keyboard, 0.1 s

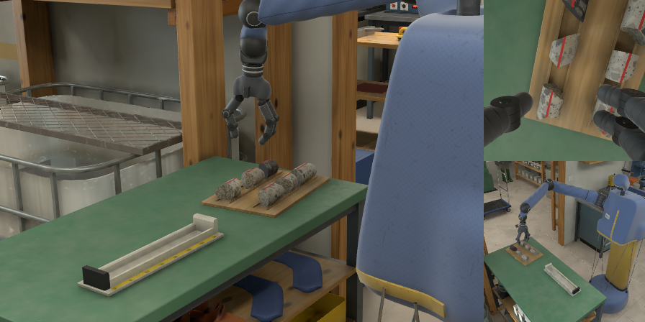R 5 606 2236, -7 99 8, 93 9 -35, 67, tips 0 -45 177, 15 44 178, -15 44 178. Base. Camera 1644, -1 29 96, 100 3 0

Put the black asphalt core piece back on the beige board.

> d8 f7 w15 k1 e2 l1
